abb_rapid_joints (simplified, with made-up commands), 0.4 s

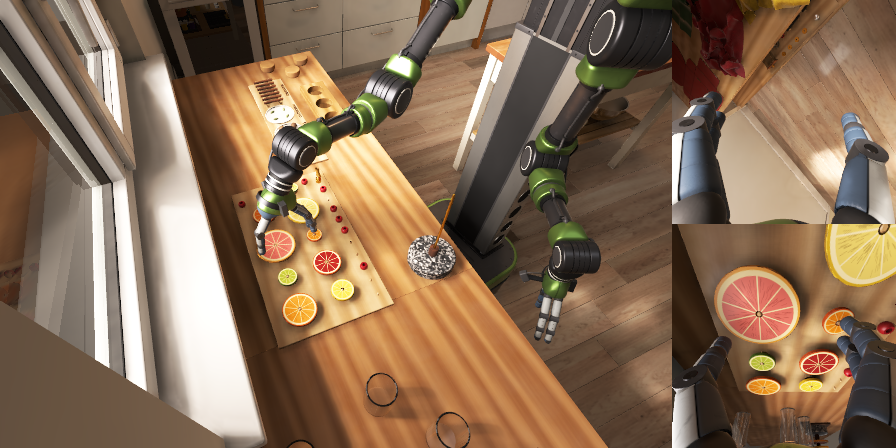R joints -17 49 54 -3 -62 -159, 775 10 901, -1 19 -98, -100 0 1, 120, tips 0 -69 145, 12 68 147, -12 68 147. L joints 48 -14 115 -10 -111 -15, 289 477 717, 31 34 -89, -76 -47 -45, 126, tips 0 75 145, 12 -74 147, -12 -74 147. Torso joints 555. Base. Camera 956 525 1640, -33 -52 -79, -84 54 0
T_ROB_R: MoveAbsJ [-16.7,49.3,53.9,-2.6,-62.3,-158.9], v10, fine, tool0;
T_ROB_R: g_MoveTo 119.9;
T_ROB_R: Set_thumb [0.0,-69.1,145.4];
T_ROB_R: Set_index [11.5,68.0,146.5];
T_ROB_R: Set_middle [-11.5,67.8,146.6];
T_ROB_L: MoveAbsJ [48.1,-14.4,114.7,-9.8,-111.5,-15.3], v10, fine, tool0;
T_ROB_L: g_MoveTo 126.1;
T_ROB_L: Set_thumb [0.0,75.2,145.4];
T_ROB_L: Set_index [11.5,-74.1,146.5];
T_ROB_L: Set_middle [-11.5,-74.1,146.5];
Set_torso [554.8];
Set_base [0.0,0.0,0.0];

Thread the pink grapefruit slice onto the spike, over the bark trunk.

T_ROB_R: MoveAbsJ [-15.2,54.2,44.5,-4.8,-57.7,-157.7], v100, fine, tool0;
T_ROB_R: g_MoveTo 120.0;
T_ROB_R: Set_thumb [0.0,-69.2,145.7];
T_ROB_R: Set_index [11.5,68.4,146.4];
T_ROB_R: Set_middle [-11.5,67.5,146.7];
